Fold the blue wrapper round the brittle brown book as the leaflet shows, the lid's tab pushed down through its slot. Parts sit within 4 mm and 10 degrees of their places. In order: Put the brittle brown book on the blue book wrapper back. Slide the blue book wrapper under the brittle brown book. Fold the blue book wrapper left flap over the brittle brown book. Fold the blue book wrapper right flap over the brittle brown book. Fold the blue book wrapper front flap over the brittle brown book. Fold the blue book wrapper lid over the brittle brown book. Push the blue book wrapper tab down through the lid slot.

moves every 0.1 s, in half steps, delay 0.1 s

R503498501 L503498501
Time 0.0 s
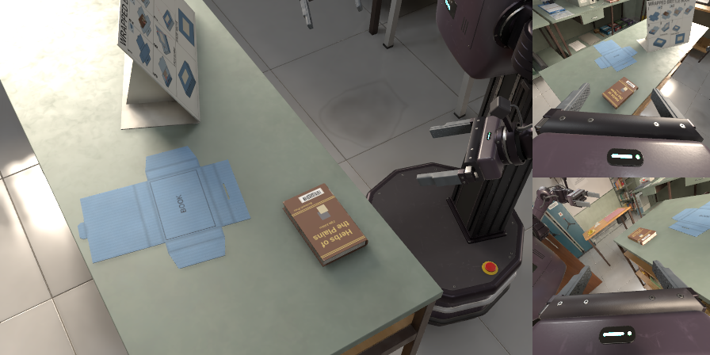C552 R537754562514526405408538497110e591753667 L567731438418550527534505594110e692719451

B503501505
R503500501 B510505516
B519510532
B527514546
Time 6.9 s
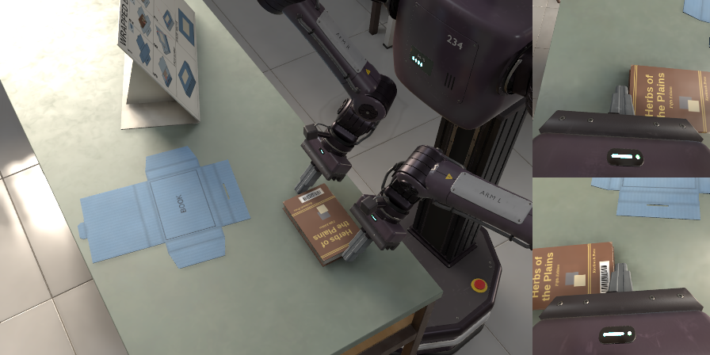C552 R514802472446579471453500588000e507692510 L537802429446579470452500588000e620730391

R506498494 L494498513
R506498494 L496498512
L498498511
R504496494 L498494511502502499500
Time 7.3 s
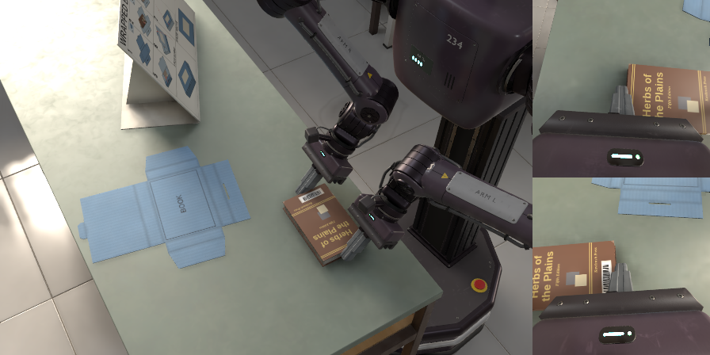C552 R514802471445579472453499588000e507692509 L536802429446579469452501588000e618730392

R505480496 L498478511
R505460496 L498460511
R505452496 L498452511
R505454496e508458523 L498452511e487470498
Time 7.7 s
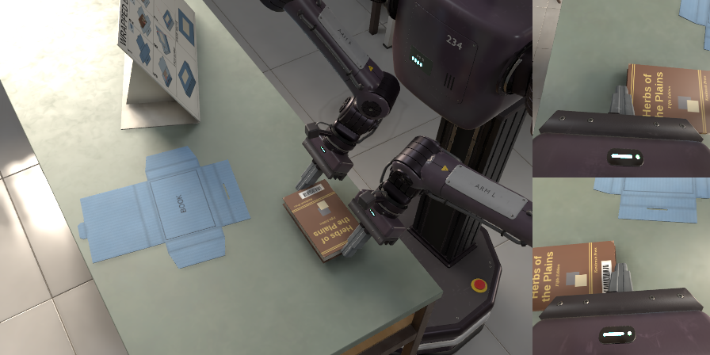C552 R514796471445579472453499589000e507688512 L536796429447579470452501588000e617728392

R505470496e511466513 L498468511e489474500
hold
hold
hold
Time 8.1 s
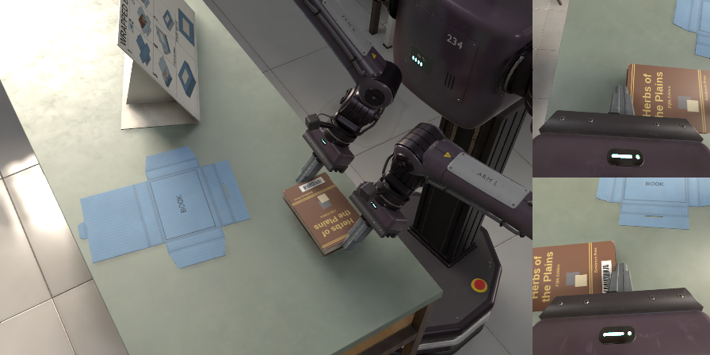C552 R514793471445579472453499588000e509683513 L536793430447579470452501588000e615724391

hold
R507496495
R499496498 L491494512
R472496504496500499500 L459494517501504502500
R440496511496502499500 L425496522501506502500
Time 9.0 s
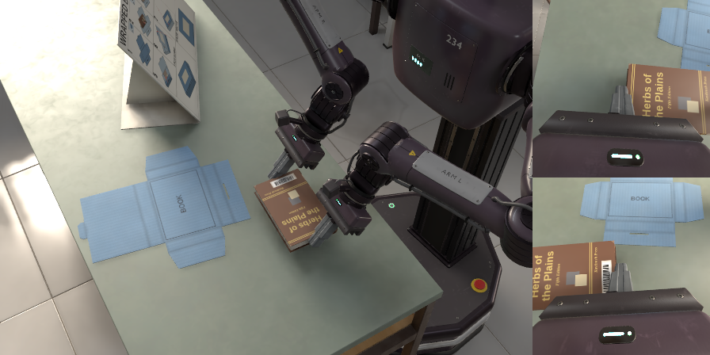C552 R494793476444579475458499591000e496687535 L513793433446579472456501590000e597726398

R409494520496504499500e452564617 L392492532503508503500
R409494518496506501500e465570606 L392492532503510503500
R407494518498506501500e481556585 L392492532501510504500
R409494518498506501500 L392492532501508504500
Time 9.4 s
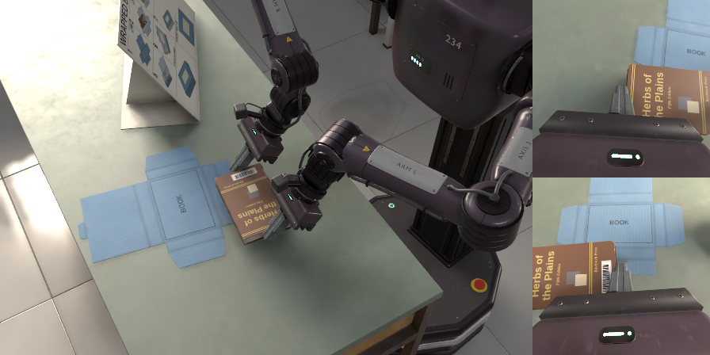C552 R472793481443579477462499592000e488700558 L490793437445579475461501592000e582726406

R411494517498506501500e499528556 L394492531501508504500
R411494517497504499500e498534549 L396492531503508503500
R409494518497504499500e501518534 L394494531503508503500
R414498516496506501500e501510515 L403498530501508504500
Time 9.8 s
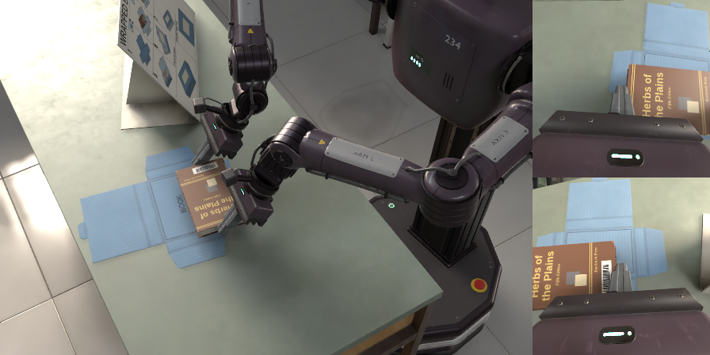C552 R451793486442579480466499594000e488704568 L467793442443580478465501594000e568725421

R443516507 L434516523
R475530501498500501500 L466530517501504502500
R494518496 L489520510
hold
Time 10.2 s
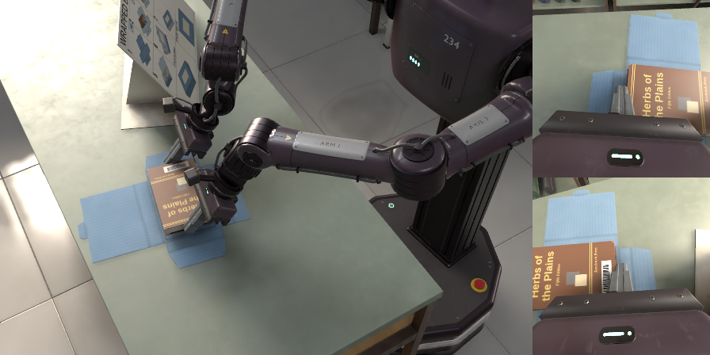C552 R439798489442579481469500595000e488707569 L454798444443580479467501595000e563728430

R506494494 L503494509
hold
hold
hold
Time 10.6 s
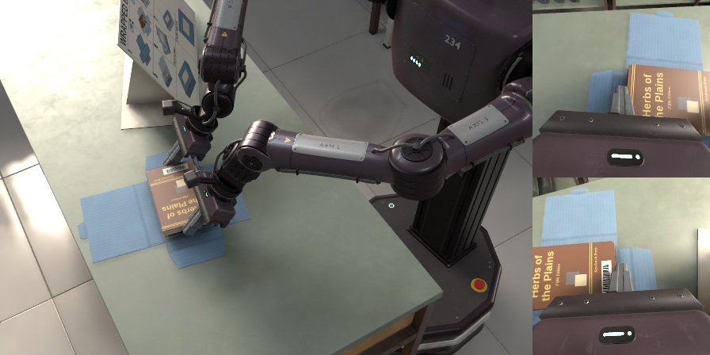C552 R439798489441579481469499595000e488707569 L454798444443579479467501595000e563728430

hold
hold
R508502493 L503504509
R508510493e495516493 L503512509
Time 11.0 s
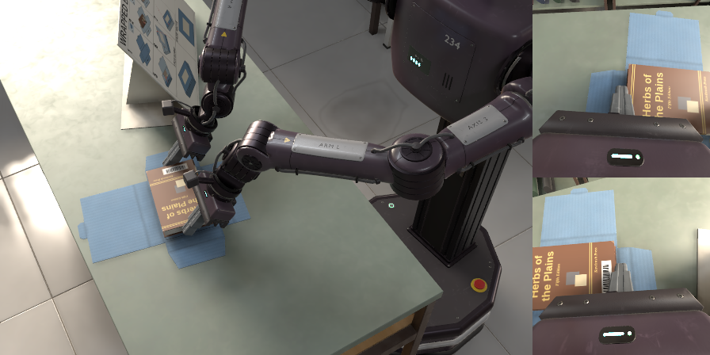C552 R439799489441579481469500595000e488708569 L454799444443579479467501595000e563728430

R506512494e497520499 L501514510
R504510492e497520497 L501510510
L501504510
R506498494 L503498509
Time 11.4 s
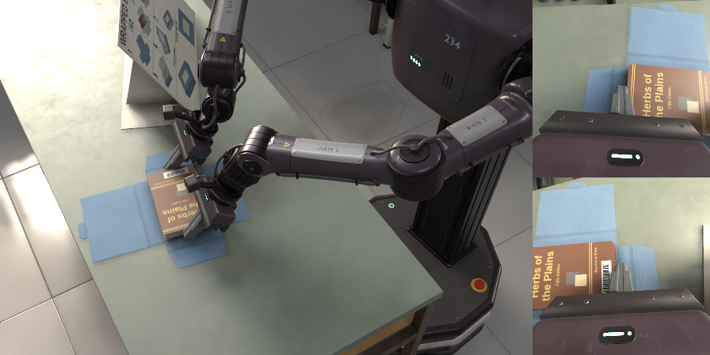C552 R439802489441579481469500595000e487711569 L454802444442579479467501595000e563730431

R504498501 L505498502503502501500
R501498508 L507498495
R499498515 L509500488
R499500515 L509500484
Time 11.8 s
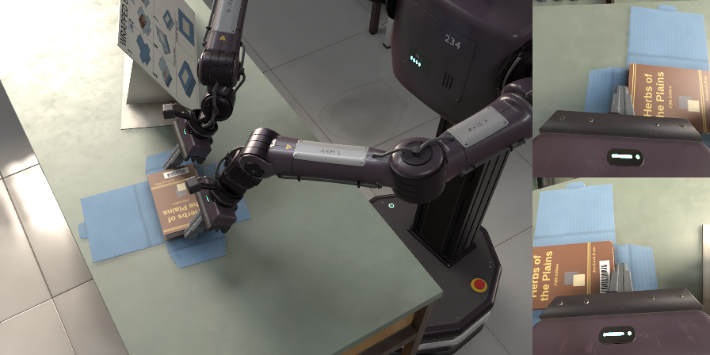C552 R439802491442579480468500595000e488711572 L454802443442579480468500595000e564730429

R500506511 L507506489
R501510504 L504510494
hold
L502504499
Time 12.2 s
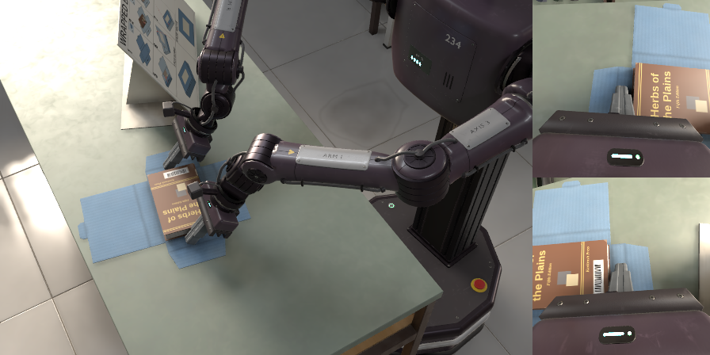C552 R439803492441578480469500595000e488712573 L455803442442579481468500595000e564730428

hold
hold
R504506501 L504506501
R510508503 L509506501
R527508510 L528508507
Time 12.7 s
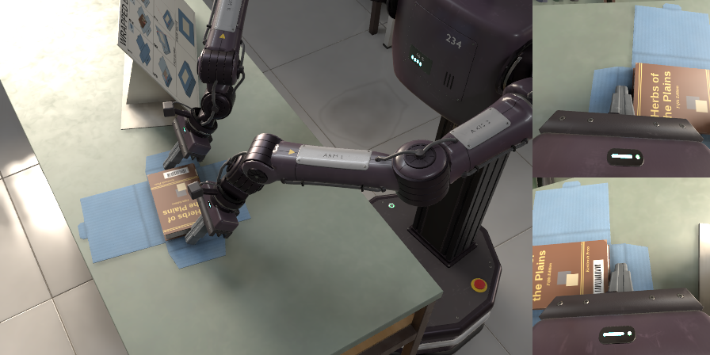C552 R439803492441578480469501595000e488712573 L455803442441578480468500595000e564730428

R548508517 L550508516
R566508523 L565508521
R573508525 L572508523
R571508526 L572508523
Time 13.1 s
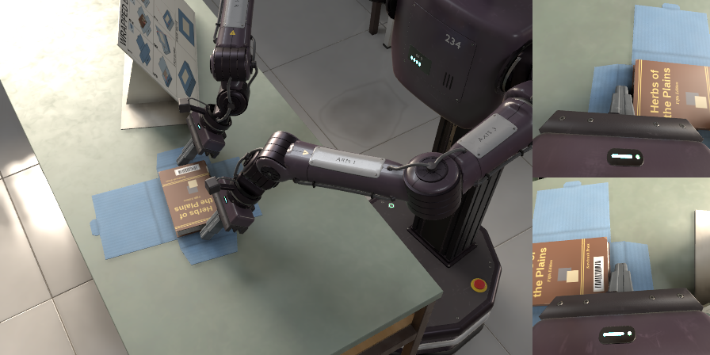C552 R450803496440578480469501595000e489713578 L466803446441578480468500595000e570731419

R571508526e501500510 L570508524
R571508526 L569508522
R573508525 L569508522
R573508527 L572508523e519502481
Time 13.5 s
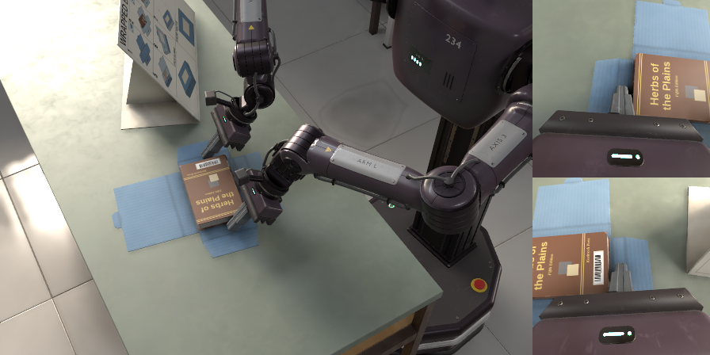C552 R464803501440578480469501595000e490713581 L480803451441578480468500595000e576732413

R571508528 L572508523
R571508526 L572508523
R571508526 L570508524
R568508523e494516489 L565508521
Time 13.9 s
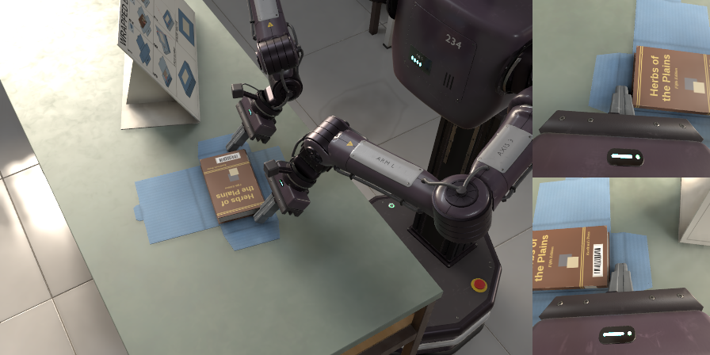C552 R478803506440578480469501595000e491714582 L494803456441578480468500595000e580732410

R559506522e493514487 L557504518
R537496514e496502489 L538494510
R515484512e502494506 L516482498
R490480527e523500558 L508478469
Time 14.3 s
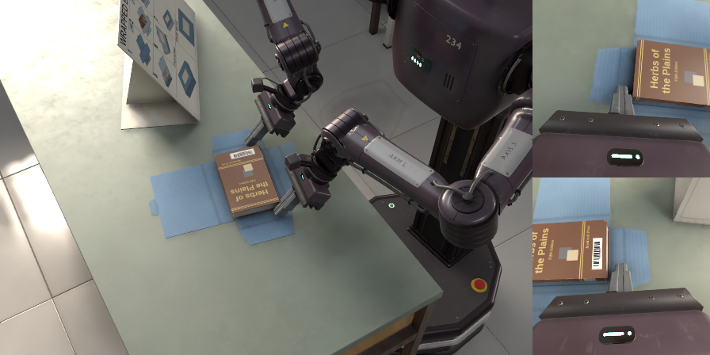C552 R485802509441578480468500595000e490715582 L502801458441579480468500595000e581732408

R479486550e553506606 L512486445
R473492563e581520632 L516492431
R473494563e597528623 L516494431
R481506543 L512508451
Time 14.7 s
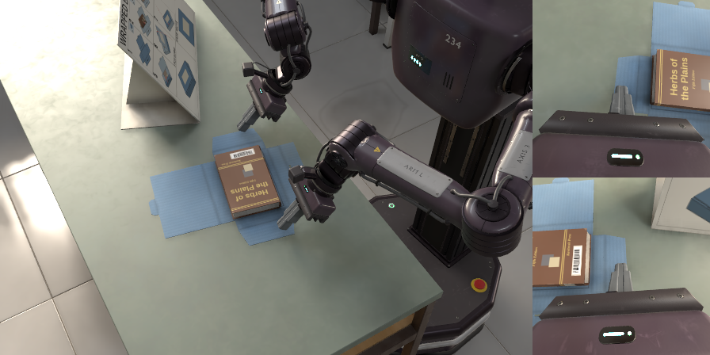C552 R479800522442579480469500595000e507719607 L504800444442579480468500595000e592729400

R490516519 L506518475
R496514506 L500516489
hold
hold
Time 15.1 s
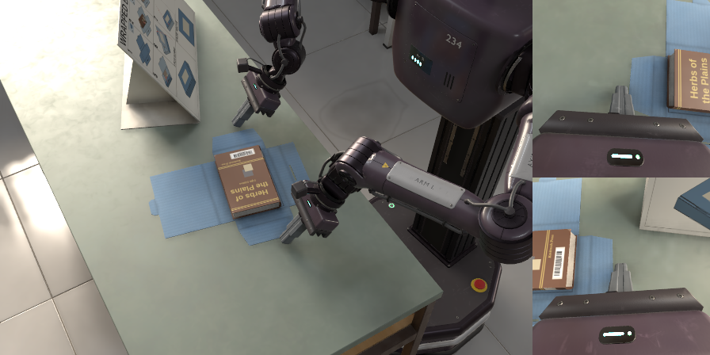C552 R477802524442579480468500595000e512721612 L505802441442579481468500595000e595730399

R504498501
hold
hold
hold
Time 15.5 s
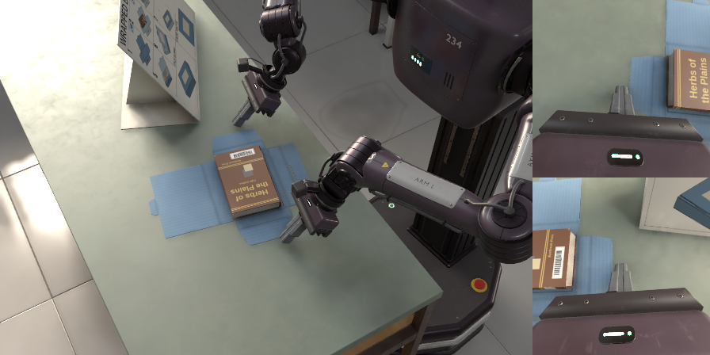C552 R478802524442579480468500595000e512721612 L505802441442579480468500595000e595730399

R503500497 L503500497
hold
L504498499
R503498501
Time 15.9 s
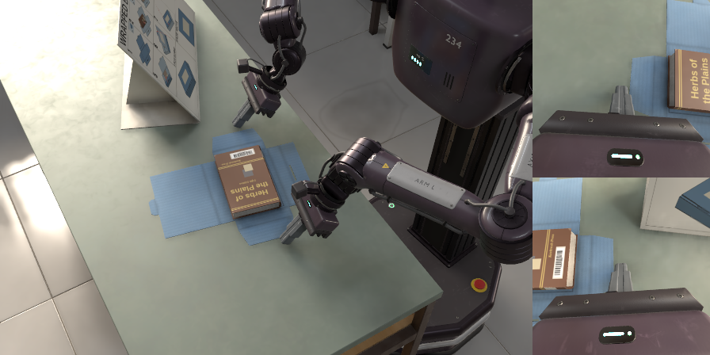C552 R478803524442579480468500595000e511721611 L505802440442579481468500595000e595730399

hold
R502494487 L493494511
R498486465500502500500 L476488528500502500500
R494486443500504500500 L456488543500504500500
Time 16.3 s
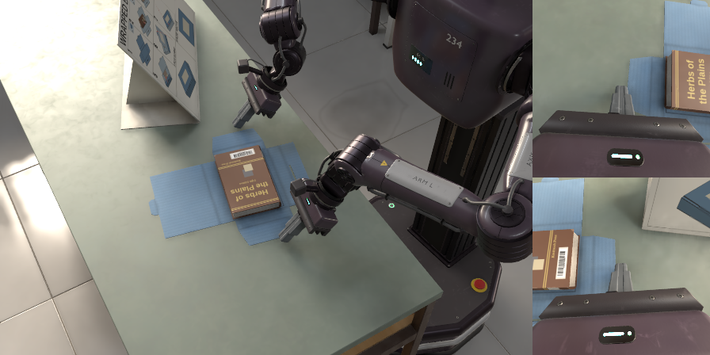C552 R478801521442579480469501595000e505719606 L502801444442579481469500595000e592730401

R494494424502506499500 L444496556501506502500
R498500424502506499500 L447502559
R504504439 L462504549500502500500
R507502459 L481502536498502501500
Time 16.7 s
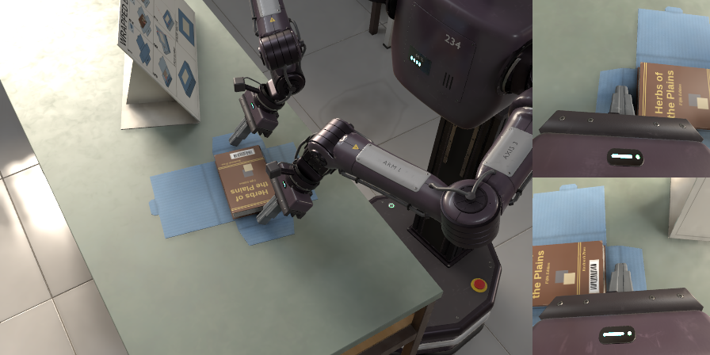C552 R476801505441579483472500596000e490716580 L491802455441579483472500596000e579732410

R507500478 L494498524
R507498489 L500498513
hold
R506494494 L505494509
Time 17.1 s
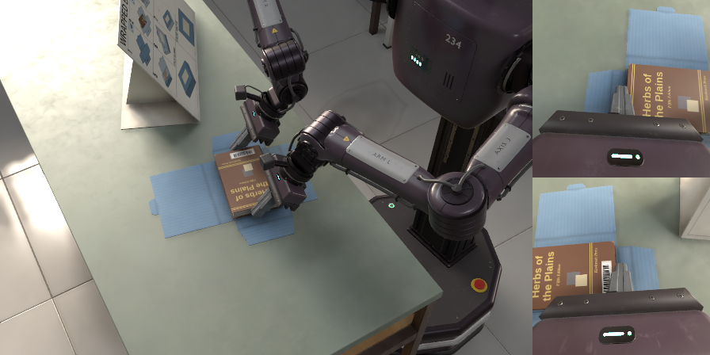C552 R477802503441579484473499596000e488716575 L490802457441579482472501596000e577732412

R511488494 L510488509503500501500
R513488495498498501500 L510488511
R511498494 L508500510
R506506494 L503506509
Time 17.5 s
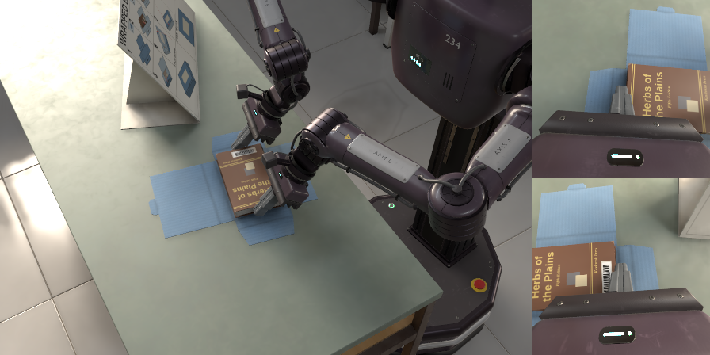C552 R478801503441579484473499596000e488716575 L491801458441579481471501596000e577732412

hold
R503498497 L503498503
R500496506 L505496496
R494494524 L509494478
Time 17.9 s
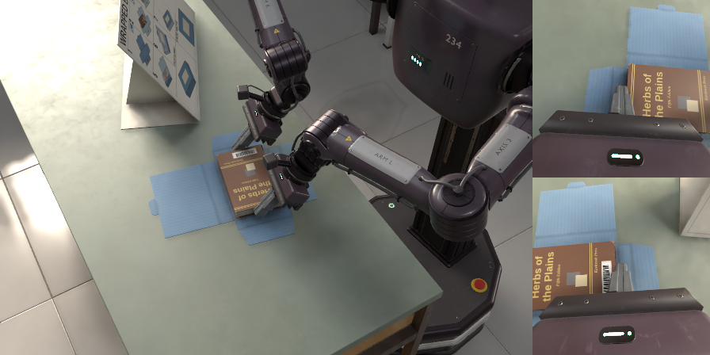C552 R478801503441579483472500596000e489716576 L491802458441579482472500596000e578732411

R486492543 L511490454
R477490561 L513490434
R469490575 L515490418
R472496565 L514498427e546484467
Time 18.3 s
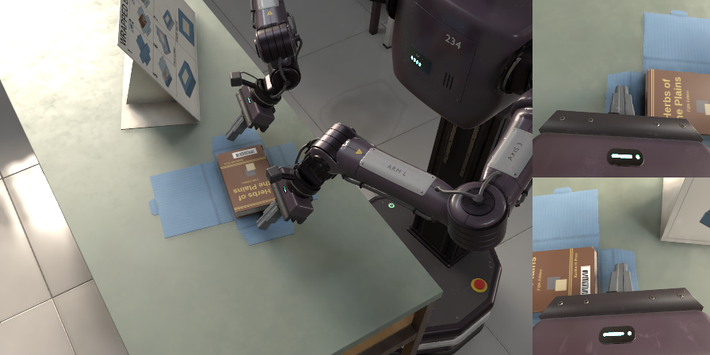C552 R472800516441579483472500596000e499718598 L493800444441579482472500596000e587730403

R484510540 L509512454
R493516517 L503516480
hold
hold
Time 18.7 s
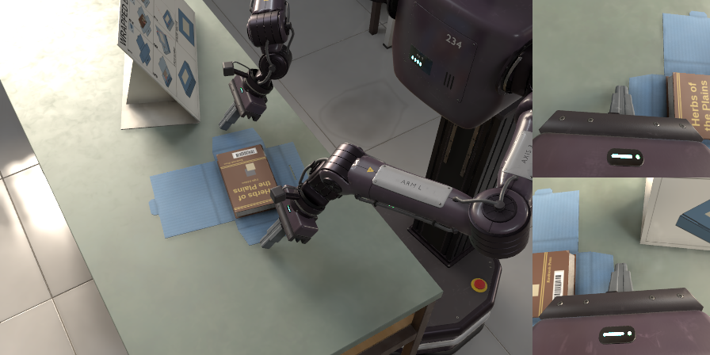C552 R469802522441579483472500596000e506720606 L494802438441579482472500596000e591729401

hold
hold
hold
R502504499 L502506499
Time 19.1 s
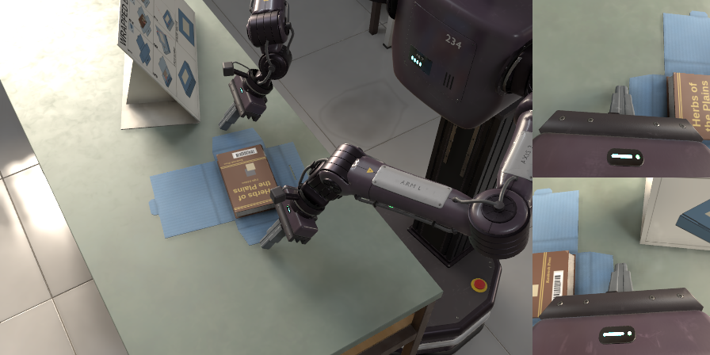C552 R469802522441579483472500596000e506720606 L494802438441579482472500596000e591729401

R501510497 L501512502
R501508497
hold
hold
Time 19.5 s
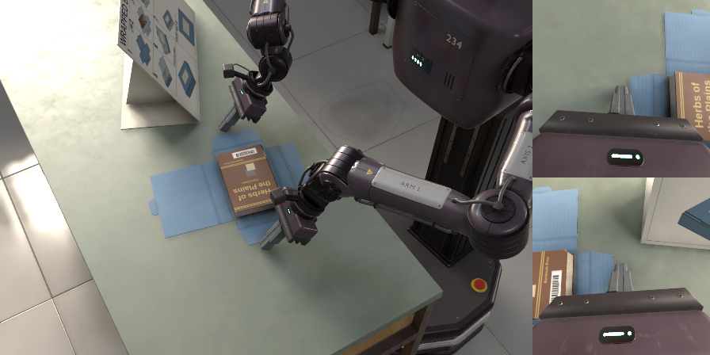C552 R469803522441579483472500596000e505720606 L494803438441578482471500596000e591730401

R504500492500498500500 L501502508502500499500
R504500488 L498500513
R504500488
hold
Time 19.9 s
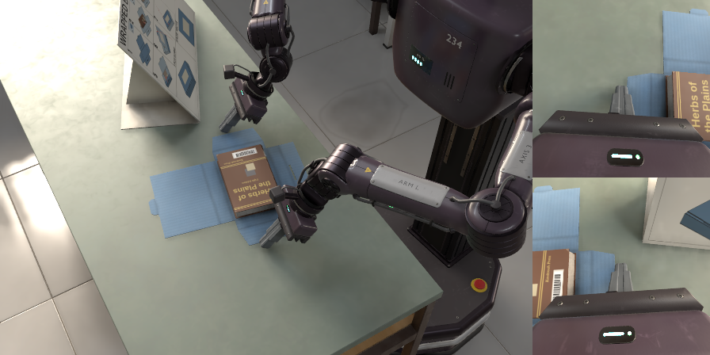C552 R470803521441579483471500596000e504720604 L494803439441579482471500596000e590730402

R502494495 L501496502
R502490495 L501490502
R502482495 L501482502
R504478494 L502478506
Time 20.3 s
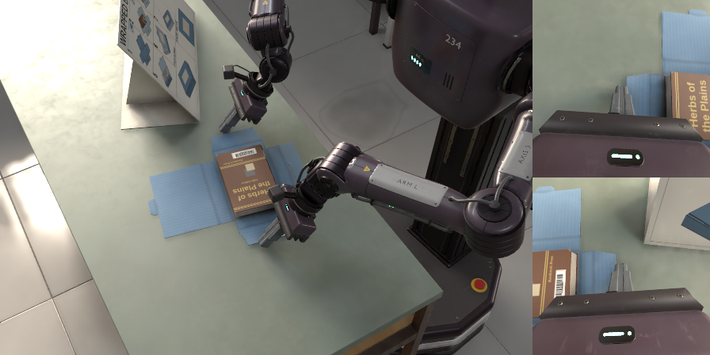C552 R470802520441579483471499596000e504719604 L494802439441579482471500596000e590730402

R504476494 L501476508
R506474492 L501474508
R507474489 L500474511
R506474487 L500476511
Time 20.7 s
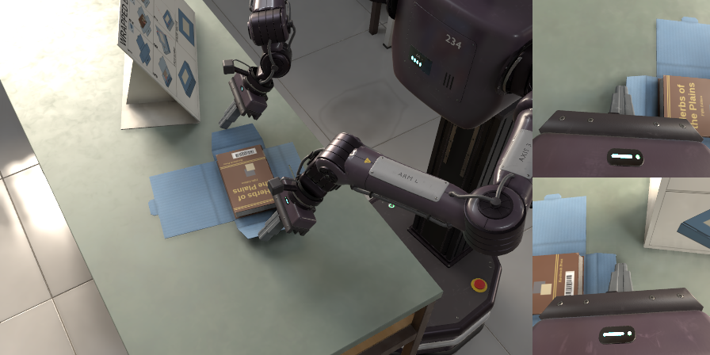C552 R470797519441579483471499596000e503718603 L493797441441579482471500596000e589728402

R505474485 L499474515
R507474483 L496472518
R509474478 L495474523
R510474475 L494476525
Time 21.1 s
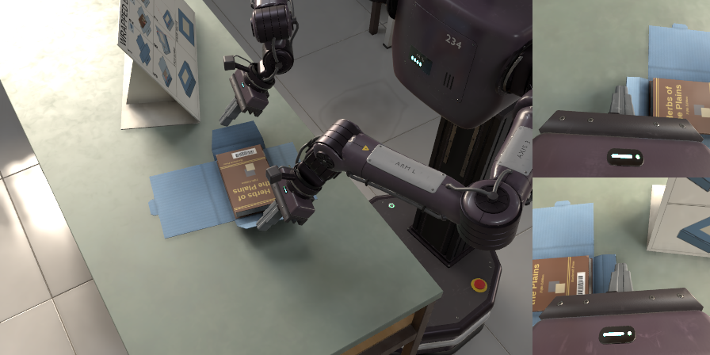C552 R471792516441579483471500596000e499716598 L492791444441579482471500596000e586726404

R511476471 L493476528
R512478468e472476452 L493478528
R508486480 L496486518
L501494504
